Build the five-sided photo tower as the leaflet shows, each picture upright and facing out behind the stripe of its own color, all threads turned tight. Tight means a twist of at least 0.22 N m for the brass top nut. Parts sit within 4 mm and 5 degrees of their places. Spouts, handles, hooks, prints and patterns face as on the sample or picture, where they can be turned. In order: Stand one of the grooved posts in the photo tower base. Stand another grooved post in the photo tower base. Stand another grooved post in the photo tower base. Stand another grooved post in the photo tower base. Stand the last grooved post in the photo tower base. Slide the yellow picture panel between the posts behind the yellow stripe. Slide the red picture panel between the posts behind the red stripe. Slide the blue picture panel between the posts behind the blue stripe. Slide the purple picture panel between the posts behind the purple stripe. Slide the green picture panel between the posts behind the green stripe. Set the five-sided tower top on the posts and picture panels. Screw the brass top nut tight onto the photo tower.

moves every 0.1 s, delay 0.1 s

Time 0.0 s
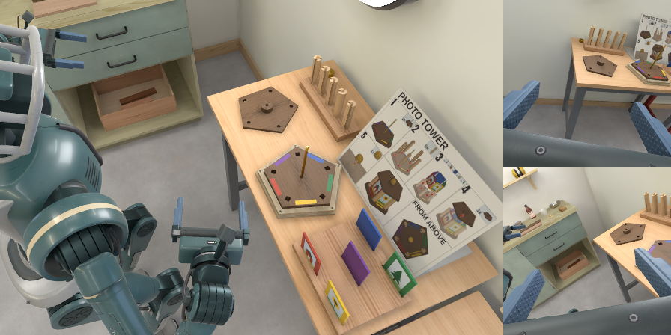C556 R479675344494525597598517501110e450726271 L377697484594530514515499401110e309739431

hold
B504500498
B513500493
B525500487
B537500481
B548500475
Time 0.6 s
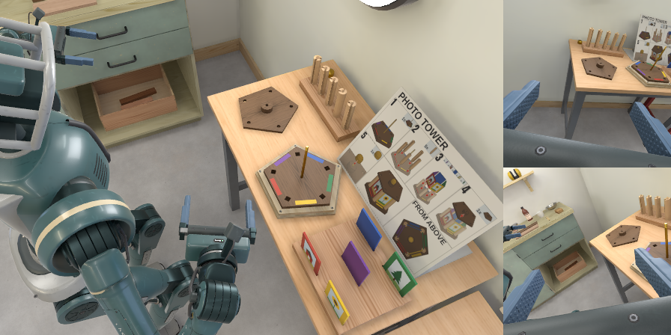C556 R486675346498525597598517498110e454726274 L389697489595529511512500401110e319739439

B556500470
B561500468
B563500467
B564500466
B561500467
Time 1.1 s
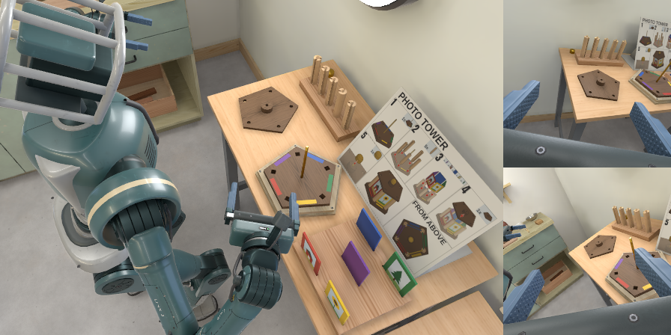C556 R511675351510525596597517486110e470726284 L431697505596530499500499400110e356739464

B556500470
B548500474
B539500479
B528500486
B515500492
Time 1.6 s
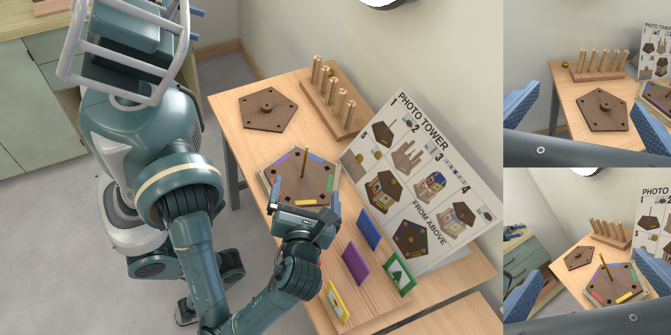C556 R530675353518525595596518477110e483726290 L465697513595530491490499400110e386739479

hold
hold
hold
hold
hold
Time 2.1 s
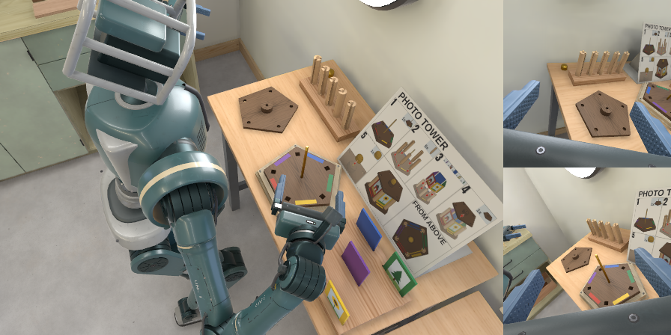C556 R530675353518525595596517477110e484726290 L466697514595530490490499400110e387739479

hold
R503507495497500499494 L508501499500500501500
R506515490493499498477 L519503498500500502490
R508521486488498496500 L533505495500499505500
R509526483484497494467 L544506494499499507481
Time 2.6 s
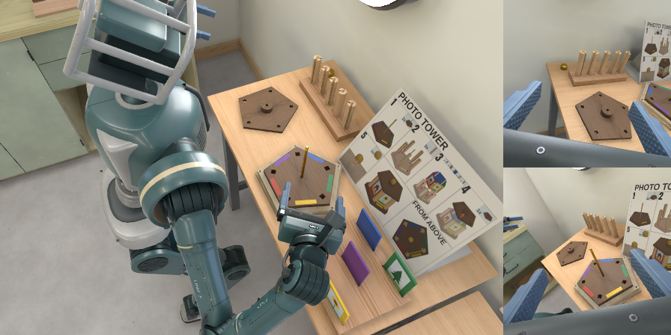C556 R532681349518534592597512477090e483725289 L474698513594533491491499400100e388737484

R510528482480496493500 L552508493499498510500
R510527482477495493464e498480484 L556509492499498513479
R509524483477494494500e493472478 L556509490499497514500
R508522484479493495463e494472480 L553509490499497515473
R506518487483494496500e497479486 L543508491499497513500
